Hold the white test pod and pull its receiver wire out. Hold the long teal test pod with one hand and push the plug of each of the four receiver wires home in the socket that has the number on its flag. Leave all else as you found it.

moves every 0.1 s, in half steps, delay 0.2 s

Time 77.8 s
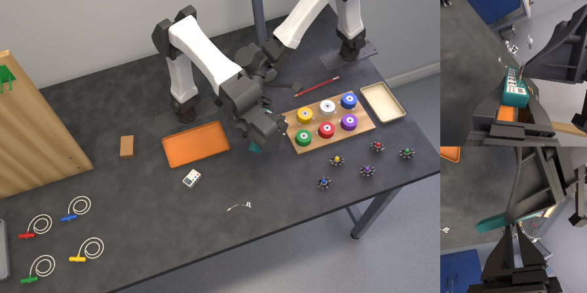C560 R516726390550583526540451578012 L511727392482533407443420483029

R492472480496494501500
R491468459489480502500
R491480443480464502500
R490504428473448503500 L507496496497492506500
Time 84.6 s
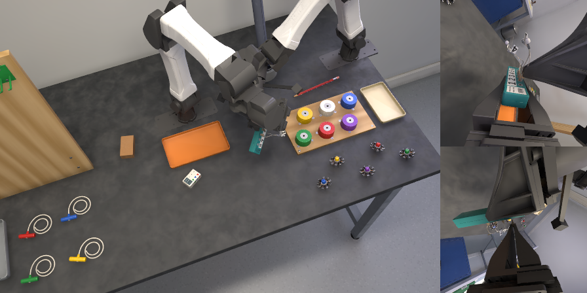C560 R521723395560578521527456586003 L511728392482534408443420481029

R493506501
R496504501499500501500
hold
hold
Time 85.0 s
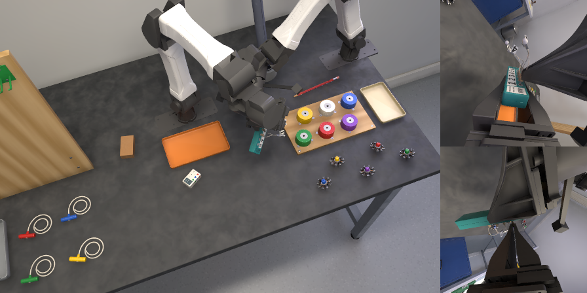C560 R520724396559578519528457586003 L511728392482534408443420481029

hold
hold
R496502504501498504500 L501492499499498501500
R491504508504498507500 L506490497
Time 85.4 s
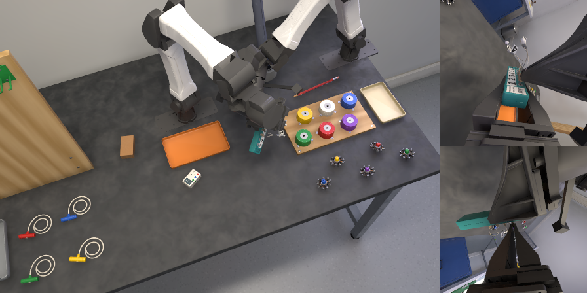C560 R520724396559579519528458586003 L511728392482534408443420481029

R487506512507500510500 L507486496496494501500
R478512523512500513500 L514476492493492504500
R466516531515500519500 L526464487489486505500
R450522546522500526500 L539454480486480505500
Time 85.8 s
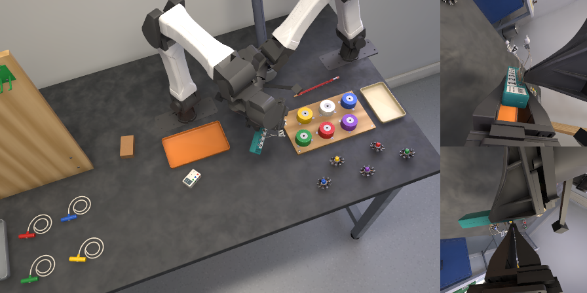C560 R519724396557579520528458586003 L512729392482535408443420480029

R436526560527500535500 L556446475483472508500
R420530575535500544500 L570436470478466509500
R405530586539502551500 L583428466477460511500
R392530596545502557500 L592420463473454512500
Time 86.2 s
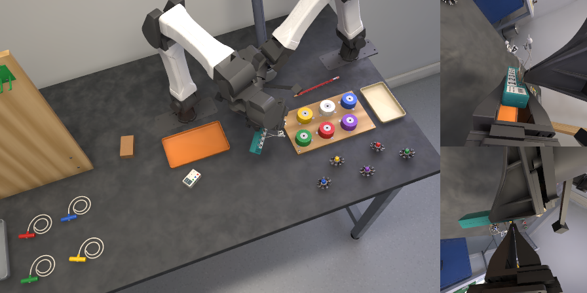C560 R518724397557580520529458586003 L512729392483535408443421480029

R391530597546500558500 L595418463
hold
R392528598
hold
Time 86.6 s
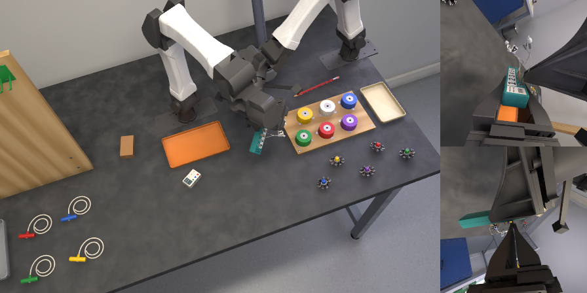C560 R518724397556580520529458586003 L513729392484535408442421480029

R394528594 L592418463
R408528583541500549500 L577426469476460512500
R423526570534500539500 L560434474480468511500
R440522556527500532500 L545442477483474511500
R458520542519500523500 L529450484485482511500
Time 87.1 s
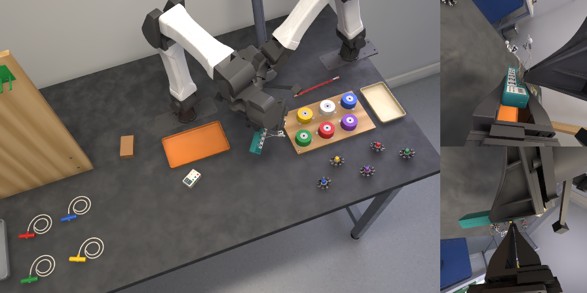C560 R518724396557580520529458586003 L512729392483535408442421480029

R471516527514500515500 L515454489487488509500
R482512516508500509500 L502458493488494511500
R487512518508498509500 L497458494488496511500
R482514519 L502460493
R479516522511500512500 L507458490491492508500
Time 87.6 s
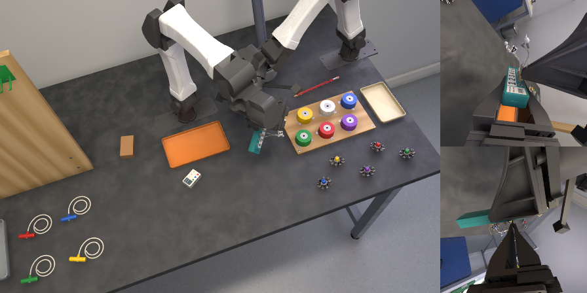C560 R519724396558579519528458587003 L511728392481534408443420482029

R475516526512500513500 L516458488490490510500
R464520534516500520500 L527456485488486508500
R449522545523500528500 L542454480486480508500
R434524559527502535500 L559448475484472507500
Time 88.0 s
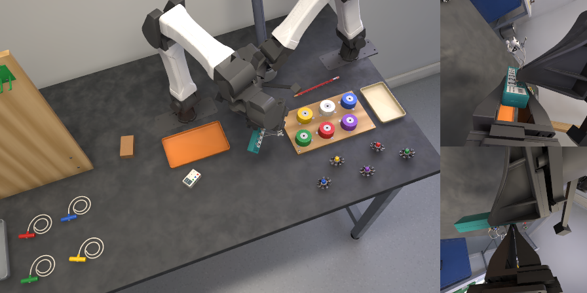C560 R519725396557580520528458586003 L511727392481533408444419482029

R420528572535502544500 L575442471483464508500
R402528583542502551500 L590436468480458508500
R391528594545500557500 L600432466477452508500
R389526598546500558500 L602430465
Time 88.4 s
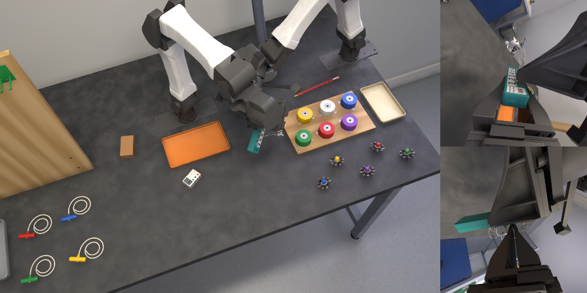C560 R518725396556580520529458586003 L511727391482533407444419482029

hold
hold
R407524585541500549500 L586440472480460505500
R423522570533500541500 L570450475484466504500
